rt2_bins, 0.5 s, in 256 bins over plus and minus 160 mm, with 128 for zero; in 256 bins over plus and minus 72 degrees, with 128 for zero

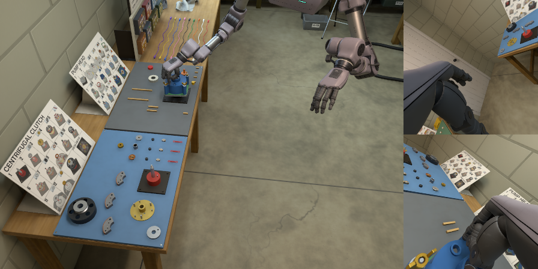R 481 -438 123, 27 -10 -96, 90 -33 29, 0, tips 21 43 81, 20 43 123, 5 43 74, -11 40 66, -27 38 60. L 522 386 407, 26 20 -94, -95 24 -21, 96, tips 15 12 123, 26 -105 124, 5 -106 125, -16 -106 122, -40 -102 103. Base. Camera 1569 616 1213, -57 -43 -70, -61 80 0

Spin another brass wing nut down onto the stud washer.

0 114 138 142 128 128 128 255 128 128 128 128 129 127 128 128 128 128 128 128 128 128 128 128 128 128 128 128 128 0 128 128 128 128 128 128 128 128 128 128 128 128 128 128 128 128 128 128
